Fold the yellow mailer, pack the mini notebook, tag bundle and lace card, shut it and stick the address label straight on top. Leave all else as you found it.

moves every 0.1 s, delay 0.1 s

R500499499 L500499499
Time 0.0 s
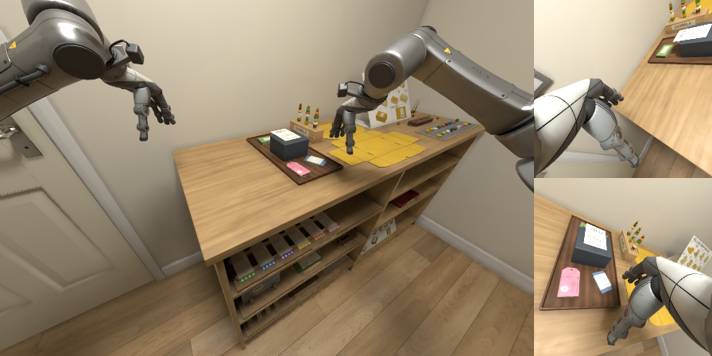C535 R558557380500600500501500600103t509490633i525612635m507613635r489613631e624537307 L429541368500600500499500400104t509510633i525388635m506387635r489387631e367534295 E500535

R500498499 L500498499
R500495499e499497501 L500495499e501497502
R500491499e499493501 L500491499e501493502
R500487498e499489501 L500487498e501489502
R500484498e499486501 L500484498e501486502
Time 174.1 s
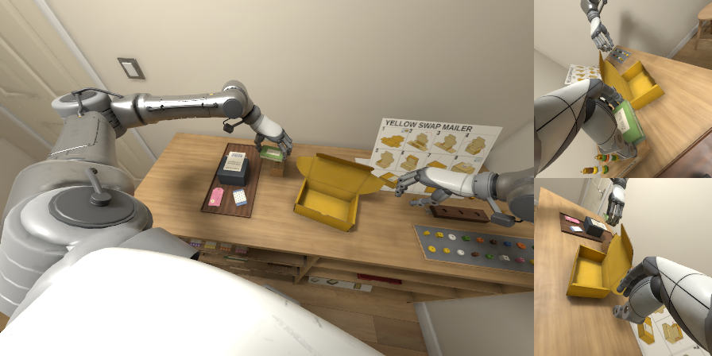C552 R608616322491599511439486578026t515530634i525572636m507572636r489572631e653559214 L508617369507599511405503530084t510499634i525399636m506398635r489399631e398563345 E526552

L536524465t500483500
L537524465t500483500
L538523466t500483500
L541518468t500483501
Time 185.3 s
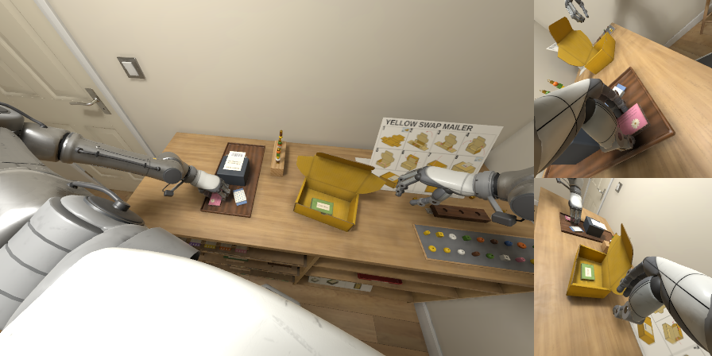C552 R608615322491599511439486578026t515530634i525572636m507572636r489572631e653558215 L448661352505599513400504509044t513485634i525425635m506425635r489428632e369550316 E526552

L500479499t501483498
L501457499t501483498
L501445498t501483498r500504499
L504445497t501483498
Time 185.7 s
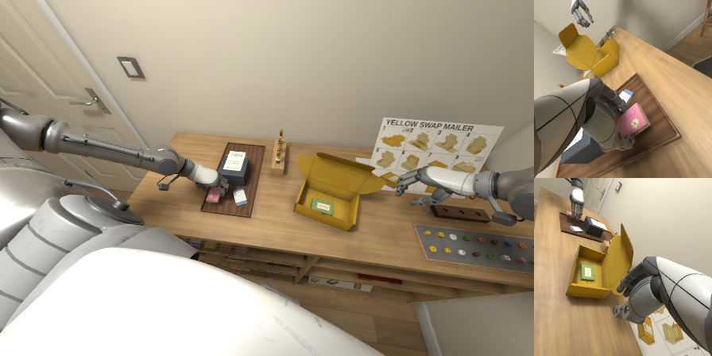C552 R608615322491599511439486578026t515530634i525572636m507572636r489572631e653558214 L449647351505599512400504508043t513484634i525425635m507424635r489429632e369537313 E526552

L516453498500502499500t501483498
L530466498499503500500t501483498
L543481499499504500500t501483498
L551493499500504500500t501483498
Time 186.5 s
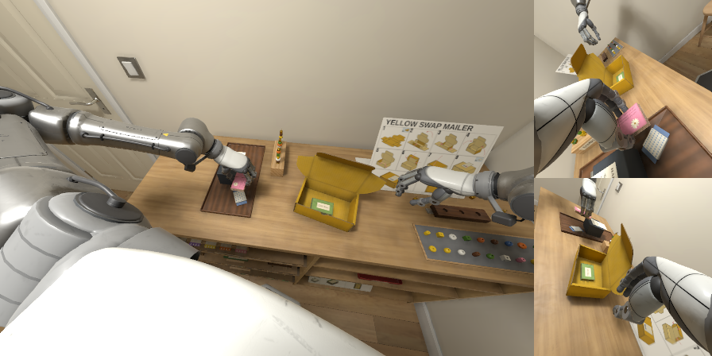C552 R608615322491599511439486578026t515530634i525572636m507572636r489572631e653558215 L483632351506599511402504518043t513484634i525425635m507424635r489429632e377554326 E526552

L555498497500505499500t501483498
L555498498500505499500t501483498
L554499498501504500500t501483498
L554499498501504500500t501483498
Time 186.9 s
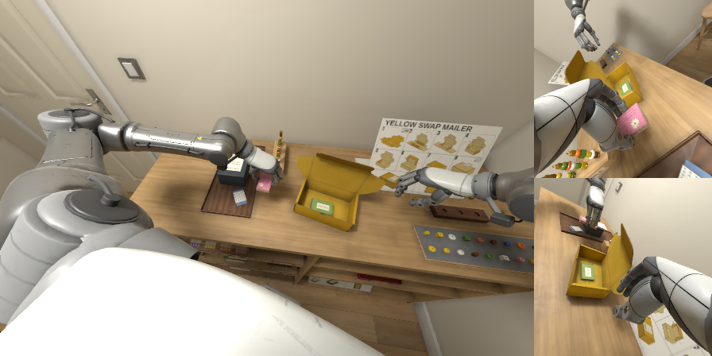C552 R608616322491599511439486578026t515530634i525572636m507572636r489572631e653559215 L506632350506599511403504524043t513484634i525425635m507424635r489429632e393571339 E526552

L554499497500504499500t501483498
L553499495500504499500t501483498
L551501488501503499500t501483498
L549504481t501483497r500504498
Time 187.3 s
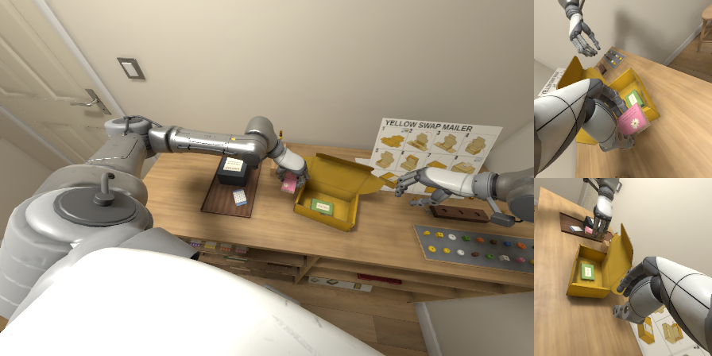C552 R608616322491599511439486578026t515530634i525572636m507572636r489572631e653559214 L526632349507599510405504530043t513484634i525425635m507424635r489429632e409580347 E526552

L548508477t501483497
L547511478t501483498
L544519483t501483498r500503499
L538528488t501483498
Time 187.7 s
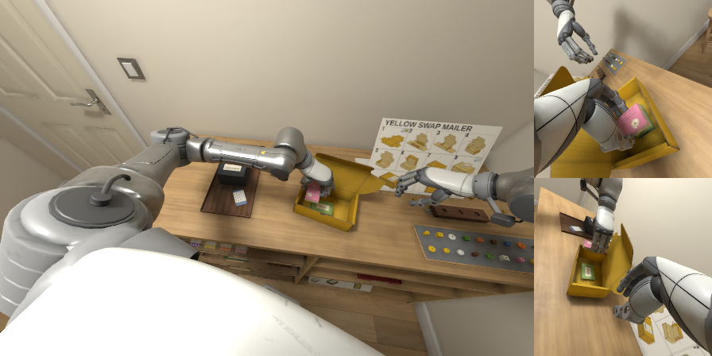C552 R607616322491599511439486578026t515530634i525572636m507572636r489572631e653559214 L547636340507599511405504530043t513484634i525425635m507424635r489429631e430591350 E526552

L523538494t501483498
L508544500t501483498
L499540502500500499500t501483498
L497530502t500487498i499506499m500503499r500502499
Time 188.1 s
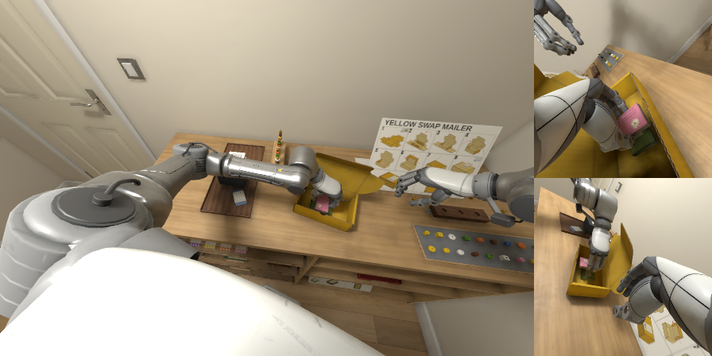C552 R607616322491599511439486578026t515530634i525572636m507572636r489572631e652559214 L556653338507599510405504530043t513484634i525425635m507424635r489429631e441601346 E526552

L497516501t500496500i500502500m500501500r500501500
Lt500501500i500499500m500499500r500499500
hold
Li500499500m500499500r500498500
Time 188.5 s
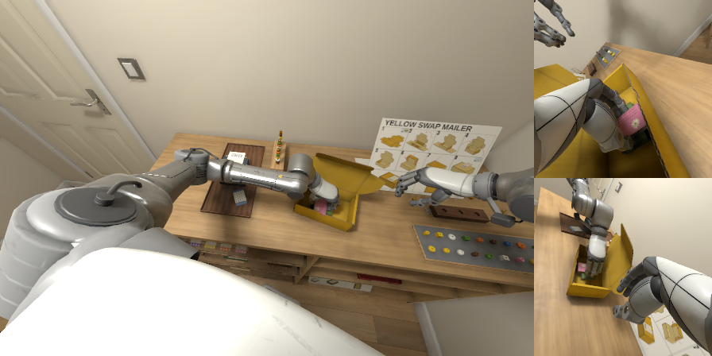C552 R607616322491599511439486578026t515530634i525572636m507572636r489572631e653559215 L556659339508599511405504530047t513486634i525423636m507423636r489428631e441605344 E526552

Lt500501500i500499500m500499500
Lt500503500i500497500m500497500r500495501
Lt499506500i500492500m500492500r500491501
Lt499509500i500488500m500488500r500484500
Lm500491500r500486500
Lt500503500
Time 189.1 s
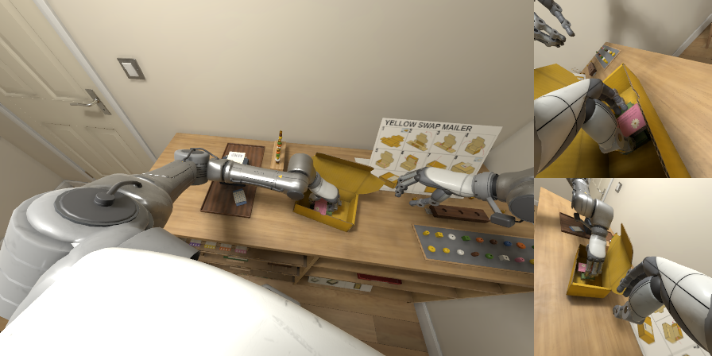C552 R607616322491599511439486578026t515530634i525572636m507572636r489572631e652559215 L556659339508599511405504530063t512492634i525414636m507413636r489415632e441605343 E526552

Lt500497500
Lt501495500i500498500
Lt501495500
Lt500498500i500501500
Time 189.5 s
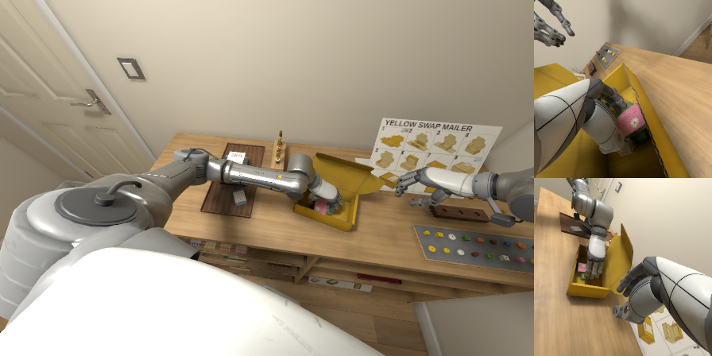C552 R607616322491599511439486578026t515530634i525572636m507572636r489572631e653559214 L556659339508599511405504530064t512490634i525410636m507410636r489410632e441605343 E526552

Lt500494500i499505500m500502500
Lt500499500i500501500m500500499
Lt500499500
Lm500499500
hold
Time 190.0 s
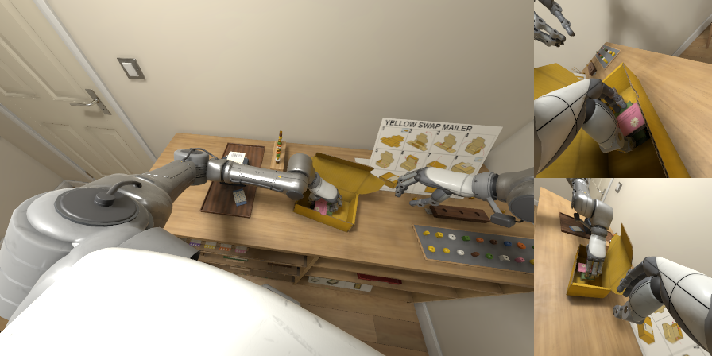C552 R607616322491599511439486578026t515530634i525572636m507572636r489572631e652559214 L556659339508599511405504530061t512488634i525411636m507410635r489410632e441605343 E526552

L498499499
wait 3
L498476498t500502500i500498500m500498500r500499500
L495453498
L484448503m500499500
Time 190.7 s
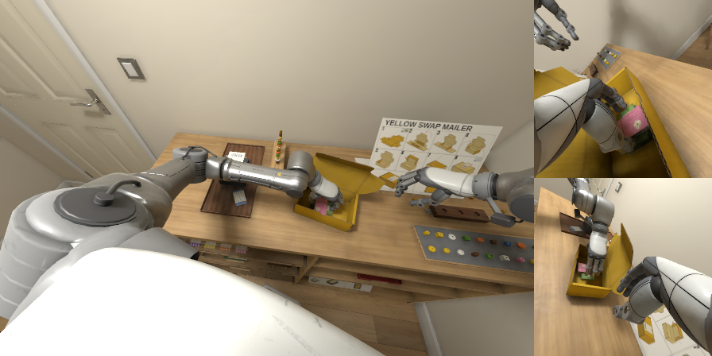C552 R607616322491599511439486578026t515530634i525572636m507572636r489572631e652559214 L555652339508599511405505530063t512488634i525410636m507410635r489409632e441604344 E526552

L471456508
L459468515
L451479519
L447486518
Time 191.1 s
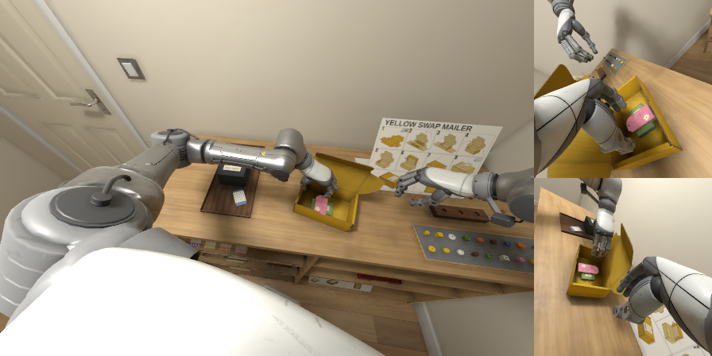C552 R607616322491599511439486578026t515530634i525572636m507572636r489572631e652559214 L543636343508599511405505530064t512489634i525409636m507409635r489409632e430592349 E526552

L445488515499499501500
L443491510499494501500
L442495505500489500500
L442498500500487500500
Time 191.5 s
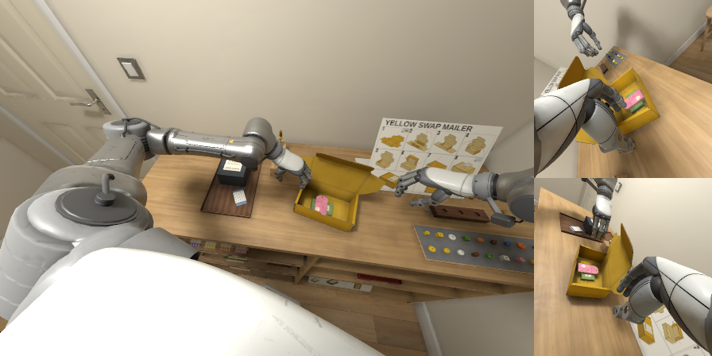C552 R607616322491599511439486578026t515530634i525572636m507572636r489572631e653559214 L517632349508599511403505522064t512489634i525409636m507409635r489409632e402579343 E526552

L442499498500487501500
L443500497500487501500
L443500497500486501500
L443500497500486500500
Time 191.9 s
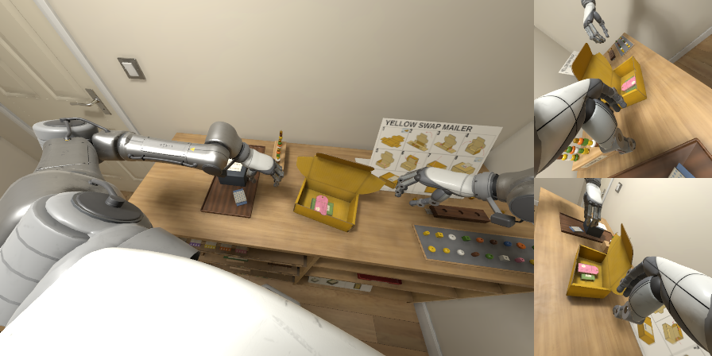C552 R608616322491599511439486578026t515530634i525572636m507572636r489572631e653559214 L496631349505599512400505505064t512489634i525409636m507409635r489409632e385571332 E526552

L444502498500486500500
L452512500500485501500
L464525503500484501500
L482535506500485500500
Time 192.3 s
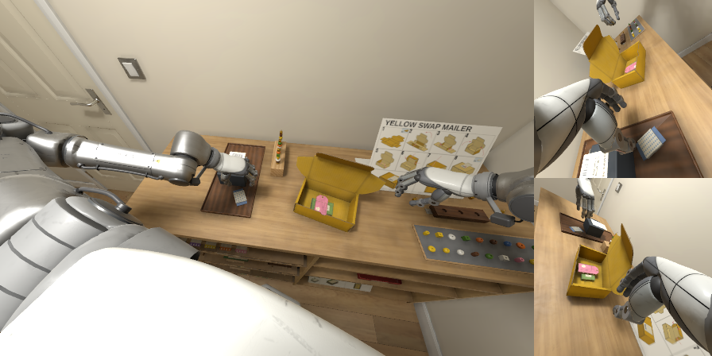C552 R608616322491599511439486578026t515530634i525572636m507572636r489572631e653559215 L473636349502599513402505481064t512489634i525409636m507409635r489409632e368559314 E526552

L496537508500488500500
L502525505500493501500
hold
hold
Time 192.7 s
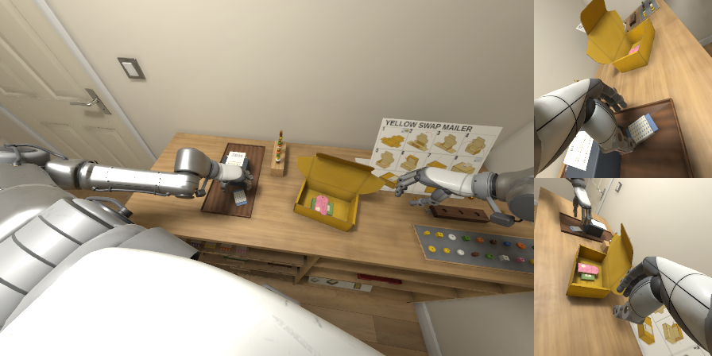C552 R608616322491599511439486578026t515530634i525572636m507572636r489572631e653559215 L472647351500599513405504469064t512489634i525409636m507409635r489409632e368572310 E526552

hold
hold
hold
hold
L501499499
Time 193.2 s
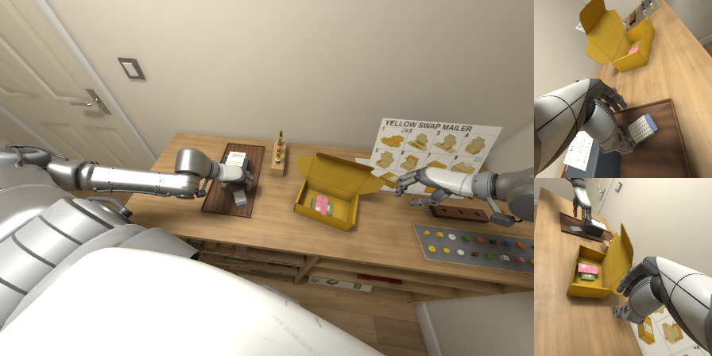C552 R608616322491599511439486578026t515530634i525572636m507572636r489572631e653559215 L472647351500599513405504470064t512489634i525409636m507409635r489409632e368572310 E526552

hold
hold
hold
L500519499500499499500
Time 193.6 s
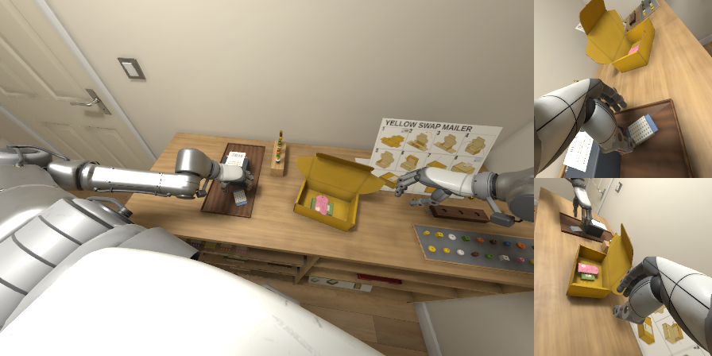C552 R608616322491599511439486578026t515530634i525572636m507572636r489572631e653559215 L472647351500599513405504470064t512489634i525409636m507409635r489409632e369572310 E526552

L500537499500498499500
L500538498
L500528498
L500515498
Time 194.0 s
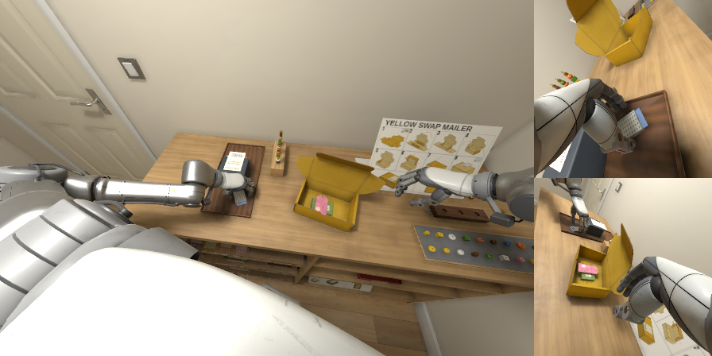C552 R608616322491599511439486578026t515530634i525572636m507572636r489572631e653559215 L473661351501599513405505468064t512489634i525409636m507409635r489409632e371585306 E526552

hold
hold
L500501499500499500500t500498500i500501500m500502500r500502500
Lt501495500i500504500m500505500r500505500
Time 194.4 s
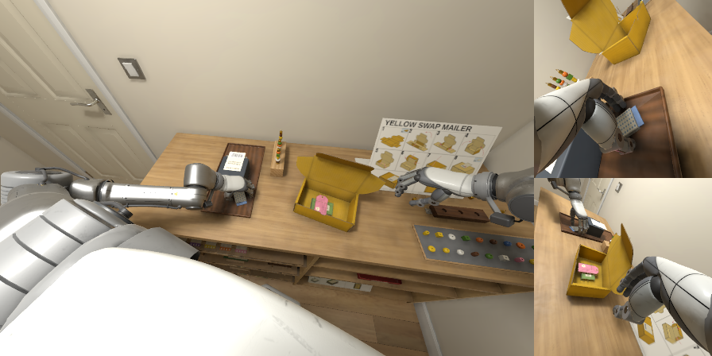C552 R608616322491599511439486578026t515530634i525572636m507572636r489572631e653559215 L473662351500599513405504468064t512490634i525409636m507409635r489409632e371586307 E526552

Lm500505500
Li500505500m500505500r500505500
Lt501495500i500505500m500505500r500505500
Li500505500m500505500r500505500
